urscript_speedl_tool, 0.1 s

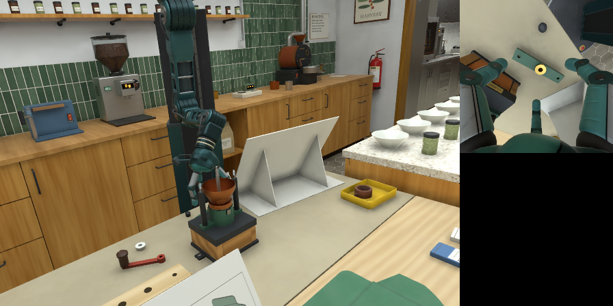R -111 443 912, 0 100 0, 58 0 81, 108, tips 0 -62 152, 54 31 153, -54 31 153. Base. Camera 1334, -3 32 95, 100 8 0

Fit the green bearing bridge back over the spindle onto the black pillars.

speedl(in_tool([0.004, -0.007, 0.023, 0.00, 0.00, 0.00]), a=5)
rq_move(68)
set_thumb([0.000, 0.000, 0.000])
set_index([0.000, 0.000, 0.000])
set_middle([0.000, 0.000, 0.000])
set_base([0.000, 0.000, 0.00])
